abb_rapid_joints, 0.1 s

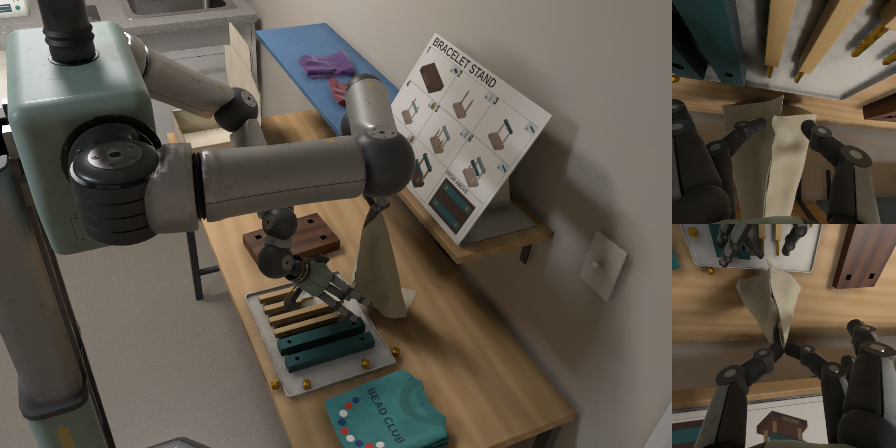R joints 89 11 -96 86 -71 -13 65, 591 42 313, 27 15 -95, -16 98 11, 0, tips 0 -10 144, 23 77 145, 0 8 146, -23 77 145. L joints 58 14 -115 89 -32 -77 61, 520 43 87, 72 13 -68, -17 99 0, 39, tips 0 29 145, 23 -103 129, 0 -28 146, -23 -103 129. Torso joints 937. Base. Camera 58 -930 1113, 33 72 -61, 92 -39 3
T_ROB_R: MoveAbsJ [89.3,11.2,-96.3,86.4,-70.6,-13.4,65.4], vmax, fine, tool0;
T_ROB_R: g_MoveTo 0.0;
T_ROB_R: Set_thumb [0.0,-9.6,144.4];
T_ROB_R: Set_index [23.0,77.2,145.4];
T_ROB_R: Set_middle [0.0,7.7,145.7];
T_ROB_R: Set_ring [-23.0,77.2,144.9];
T_ROB_L: MoveAbsJ [58.0,14.1,-114.7,89.4,-32.2,-76.7,61.4], vmax, fine, tool0;
T_ROB_L: g_MoveTo 39.5;
T_ROB_L: Set_thumb [0.0,29.2,144.6];
T_ROB_L: Set_index [23.0,-102.8,129.0];
T_ROB_L: Set_middle [0.0,-27.9,146.3];
T_ROB_L: Set_ring [-23.0,-102.8,129.0];
Set_torso [936.5];
Set_base [0.0,0.0,0.0];

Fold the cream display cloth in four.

T_ROB_R: Set_thumb [0.0,-3.7,142.2];
T_ROB_R: Set_index [23.0,77.7,145.1];
T_ROB_R: Set_middle [0.0,-1.4,141.7];
T_ROB_R: Set_ring [-23.0,78.1,144.9];
T_ROB_L: MoveAbsJ [58.3,13.8,-114.6,88.3,-32.0,-75.7,61.0], vmax, fine, tool0;
T_ROB_L: g_MoveTo 39.7;
T_ROB_L: Set_thumb [0.0,29.4,144.6];
T_ROB_L: Set_index [23.0,-103.0,128.7];
T_ROB_L: Set_middle [0.0,-28.3,146.0];
T_ROB_L: Set_ring [-23.0,-102.8,128.6];
Set_base [0.0,0.2,0.0];
